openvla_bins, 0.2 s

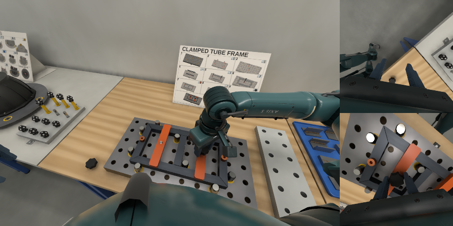R 112 124 452, 0 71 71, -87 35 -35, 39. L -447 147 357, 0 70 71, -31 -68 67, 54. Base. Head -11 45. Camera 1350, 0 -71 -71

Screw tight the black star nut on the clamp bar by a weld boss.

128 128 128 128 187 187 0 128 128 128 128 128 128 125 128 128 128 128 128
